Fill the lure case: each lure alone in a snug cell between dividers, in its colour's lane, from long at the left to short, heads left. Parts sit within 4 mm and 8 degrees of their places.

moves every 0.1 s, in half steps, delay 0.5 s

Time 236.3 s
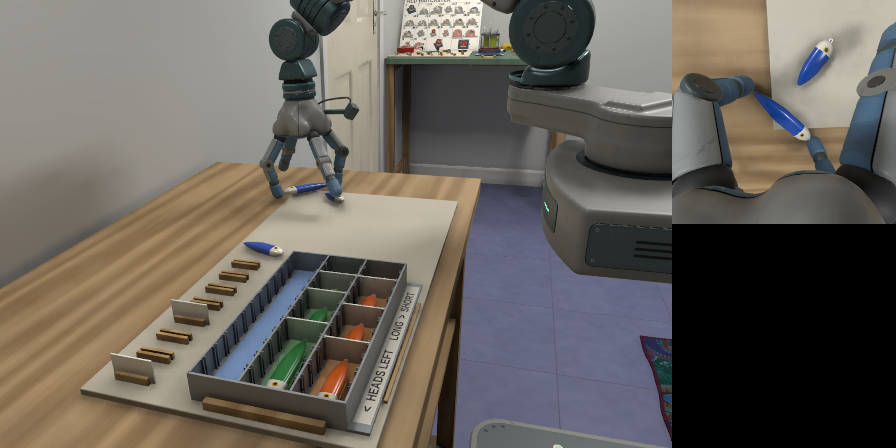C523 R482582503504600493411500455100t500441657i622500640m500560657r378500640e530471487

R518492378499478498500
R514500371499476498500
R510502369500476500500
R504502368500476500500
R499502368499476498500
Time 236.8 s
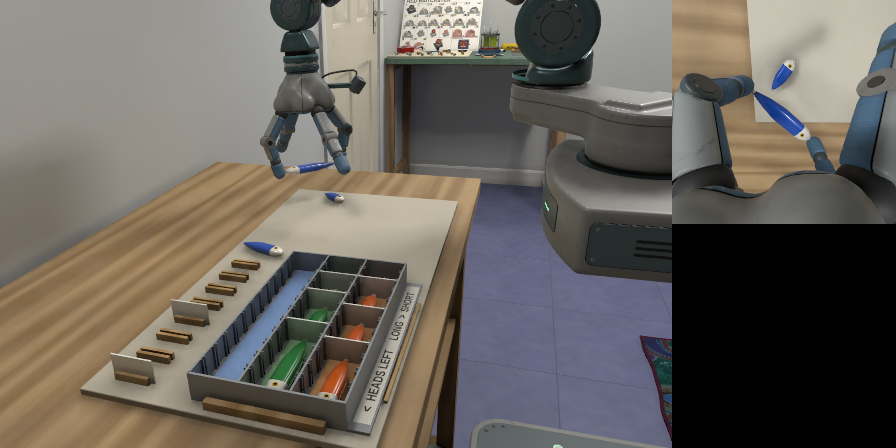C523 R485569491504600493414500449100t500441657i622500640m500560657r378500640e537463481

R494502369499476498500
R490502370499478498500
R487502370500478500500
R481502369500476500500e474514435
R479502369498476501500
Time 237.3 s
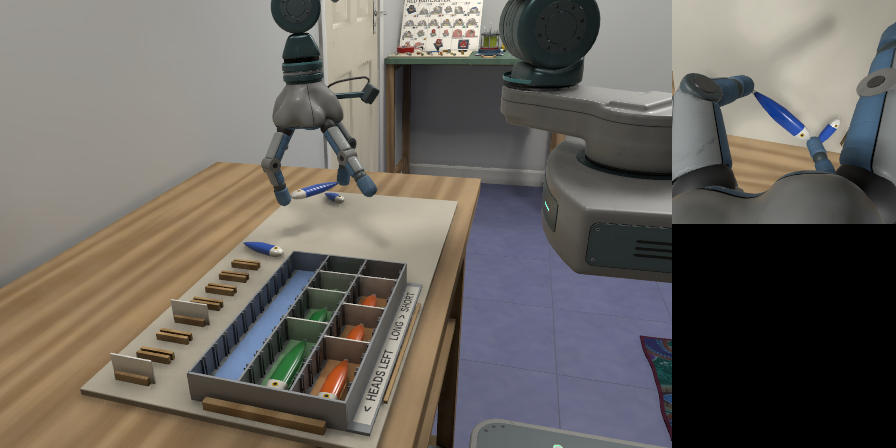C523 R488569457505600494427500432100t500441657i622500640m500560657r378500640e539457465

R475502372497476500500
R471502373499476498500
R468504372500476500500
R468508378498478501500
R469516385498480501500
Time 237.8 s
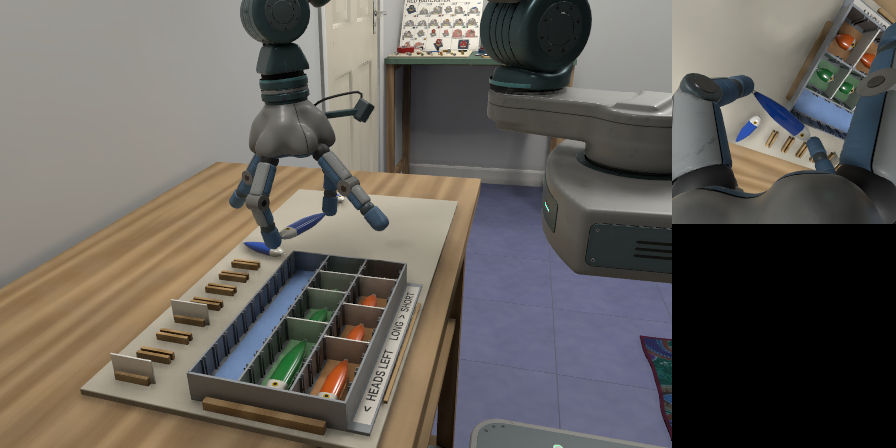C523 R484569422507600496443501418100t500441657i622500640m500560657r378500640e532458447

R472520408498484501500
R480520439498488501500
R489514468498494501500
hold
hold
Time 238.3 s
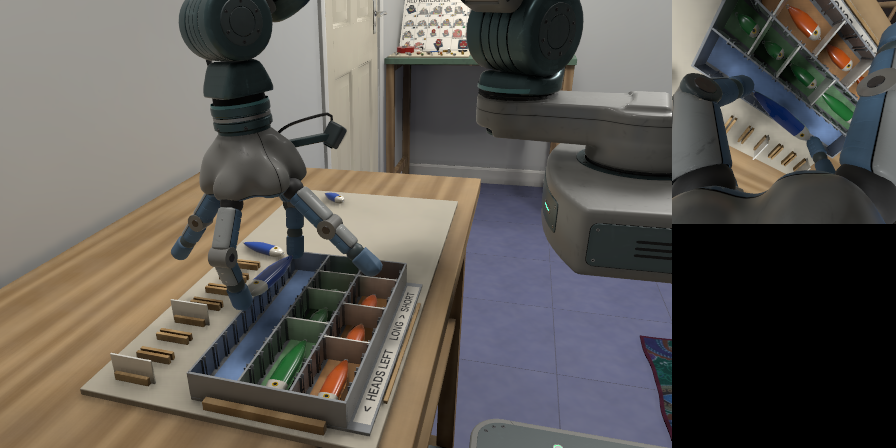C523 R477569392509600497460501408100t500441657i622500640m500560657r378500640e522465427

hold
hold
hold
R500514500t500502500i499500501m500497500r501500501
R500528500500498500500m500496500r502500501
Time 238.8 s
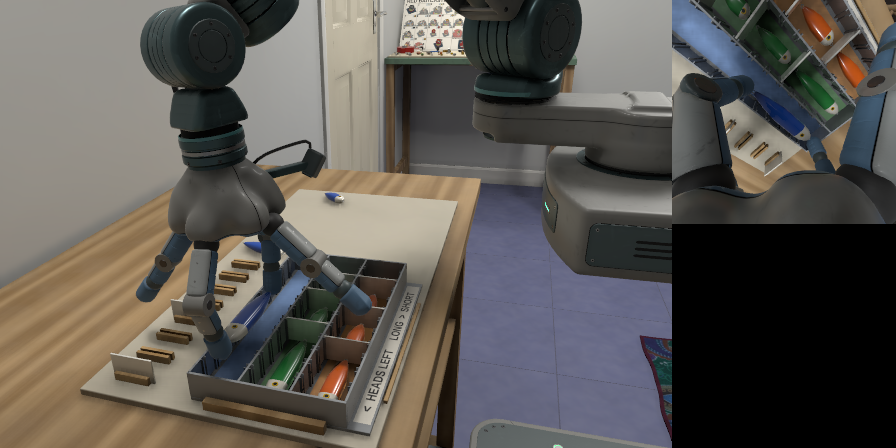C523 R473573377509600498469500405100t500441657i622500640m500560657r378500640e516471415

R498534501i498500502r502500502
R498532501r503500502
R500526500r504500503
R500520500
R500514500
